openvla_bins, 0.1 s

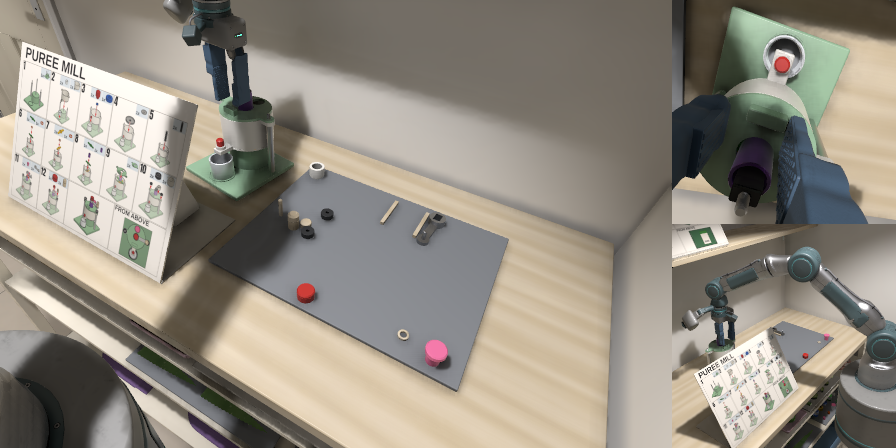R -226 -264 800, -6 73 68, -81 -43 40, 39. Base. Camera 546, 6 -73 -68

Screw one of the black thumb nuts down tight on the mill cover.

137 129 119 130 111 112 93 128 128 128
